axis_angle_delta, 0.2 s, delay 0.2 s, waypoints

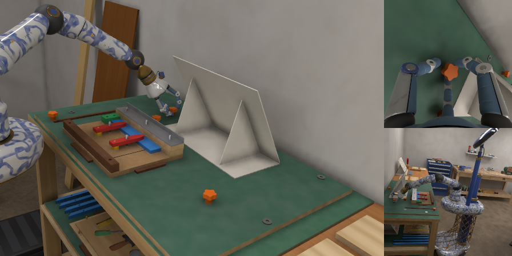R 751 36 37, 56 -25 -79, 0 -95 30, 35, tips 0 -25 147, 21 12 146, -23 14 147. Base. Camera -131 -1149 593, 59 70 -39, 78 -62 8

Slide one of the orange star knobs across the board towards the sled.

position: -6.3 3.1 -0.1; rotation: 0.36 0.90 -0.23 0.9; gripper: 3.6; thumb: 0.0 -0.2 0.1; index: 0.1 0.1 0.0; middle: 0.0 0.0 0.0
base: 0.0 0.0 0.0
